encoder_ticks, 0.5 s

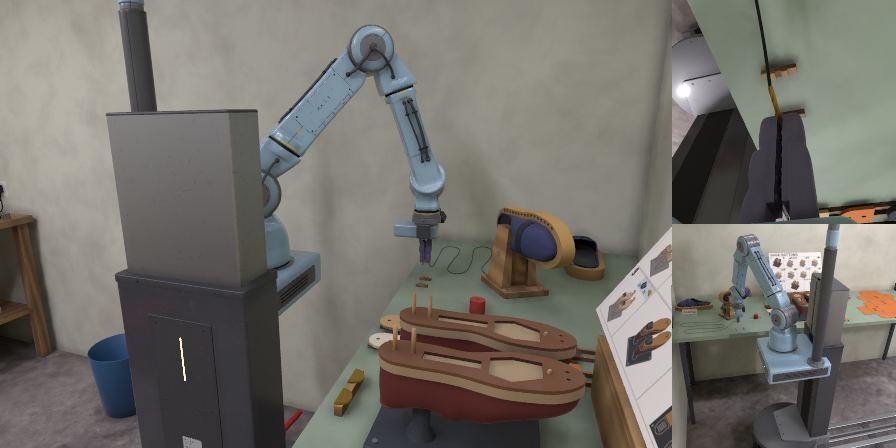R joints 58 37 -6 125 6 21 101, 252 -362 867, 1 0 -100, 0 -100 0, 1. Torso joints 539. Base. Camera -826 -557 1222, 90 36 -24, 37 -93 -2
2704,2464,1983,3475,2120,2287,3202,1,539,0,0,2048

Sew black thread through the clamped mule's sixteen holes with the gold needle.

2710,2480,1991,3475,2124,2267,3208,0,585,0,0,2048
